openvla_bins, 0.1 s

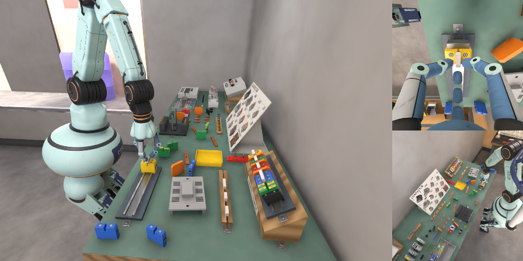R -191 96 739, -2 90 44, 82 26 -50, 19, tips 0 -18 146, 16 9 146, -15 8 146. Base. Camera 1328, 1 -90 -44

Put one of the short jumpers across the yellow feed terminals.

128 128 128 128 128 128 36 128 128 128 128 129 128 128 128 128 128 128 128
